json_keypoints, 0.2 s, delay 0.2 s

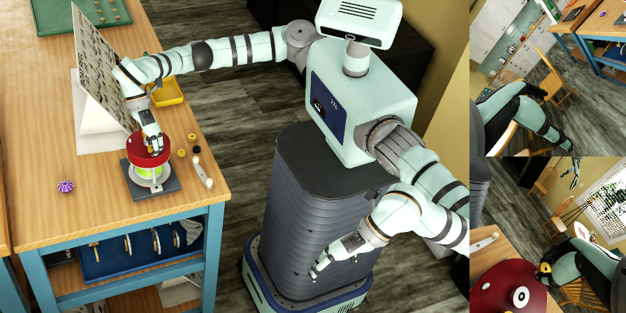R 585 -75 170, 0 0 -100, -12 99 0, 16, tips 12 25 104, 20 53 105, 5 55 106. L 356 449 248, 0 0 -100, -100 0 0, 81, tips 13 10 103, 18 -89 104, 3 -90 105. Base. Camera 841 877 1188, -32 -61 -73, -92 39 8
{"right": {"points": [585.0, -74.8, 290.3, 586.9, -93.1, 170.3, 582.6, -57.1, 170.3], "thumb": [12.4, 25.0, 104.4], "index": [19.8, 52.7, 105.0], "middle": [5.4, 54.9, 105.5]}, "left": {"points": [356.2, 448.7, 368.4, 305.7, 448.5, 248.4, 406.3, 448.5, 248.3], "thumb": [12.7, 10.3, 103.3], "index": [17.8, -89.0, 104.3], "middle": [3.4, -89.5, 105.3]}, "base": [0.0, 0.0, 0.000]}

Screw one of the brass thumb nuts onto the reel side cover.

{"right": {"points": [583.7, -74.6, 281.6, 584.8, -85.5, 161.6, 582.3, -64.4, 161.6], "thumb": [12.6, 37.7, 100.4], "index": [19.1, 48.5, 103.9], "middle": [5.1, 46.8, 102.4]}, "left": {"points": [356.2, 448.5, 368.4, 305.7, 448.4, 248.5, 406.3, 448.5, 248.3]}, "base": [0.0, 0.1, 0.000]}
